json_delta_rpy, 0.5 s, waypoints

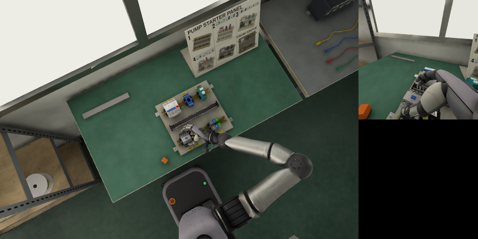R 421 -141 140, 1 71 -70, 100 -1 0, 59, tips 12 2 104, 19 74 105, 5 74 105, -8 34 53. Base. Camera 358 -66 1204, 15 -8 -99, -47 -88 0

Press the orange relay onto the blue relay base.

{"arm": {"position": {"x": 64.4, "y": 79.1, "z": 0.0}, "rotation": {"roll": -0.2, "pitch": 0.1, "yaw": -25.1}, "thumb": {"thumb_x": 0.2, "thumb_y": 1.0, "thumb_z": 0.4}, "index": {"index_x": 1.0, "index_y": 0.1, "index_z": 0.0}, "middle": {"middle_x": -0.3, "middle_y": 1.1, "middle_z": 0.0}, "ring": {"ring_x": 0.0, "ring_y": -0.1, "ring_z": 1.3}}, "base": {"forward": 0.1, "left": 0.0, "turn_left": 0.0}}
